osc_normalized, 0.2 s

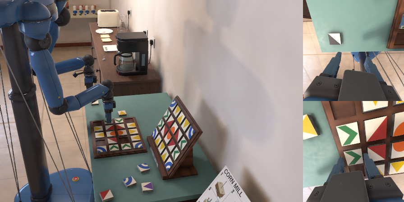R 350 45 48, 0 0 -100, 20 -98 0, 55. L 220 222 132, -1 0 -100, 0 -100 0, 66. Base. Camera 521 -1541 1059, 5 87 -49, 100 -4 4

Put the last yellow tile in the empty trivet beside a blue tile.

[0.055, 0.082, 0.076, 0.001, -0.001, 0.014, -0.41, 0.000, 0.000, 0.000, 0.000, 0.000, 0.000, -0.41, 0.000, 0.000, 0.000]
